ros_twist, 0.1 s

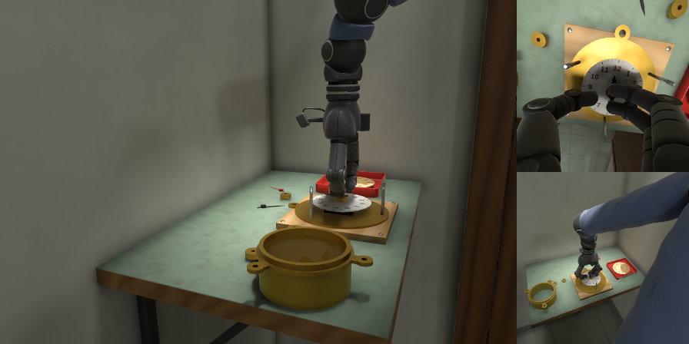R 670 -6 60, 0 0 -100, 78 -62 0, 13, tips 0 -19 159, 15 17 160, -15 17 160. Base. Camera 41 374 279, 92 -31 -23, -33 -94 -3

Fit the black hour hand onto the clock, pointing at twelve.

twist: {linear: {x: 0.002, y: 0.001, z: -0.020}, angular: {x: 0.00, y: 0.00, z: 0.00}}
gripper: {position: 0.013}
thumb: {thumb_x: 0.000, thumb_y: 0.000, thumb_z: 0.000}
index: {index_x: 0.000, index_y: 0.000, index_z: 0.000}
middle: {middle_x: 0.000, middle_y: 0.000, middle_z: 0.000}
cmd_vel: {linear: {x: 0.000, y: 0.000}, angular: {z: 0.00}}
